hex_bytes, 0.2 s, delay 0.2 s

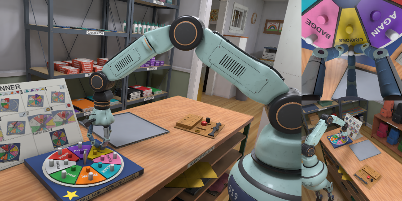R -148 447 881, 3 100 -2, -57 4 82, 15, tips 0 -16 147, 12 7 146, -14 7 146. Base. Camera 502, 3 27 96, 100 -10 0

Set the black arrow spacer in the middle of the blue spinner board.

7F77FE7EC800800800CA98007CD7FF8328298047D081B80C800800800
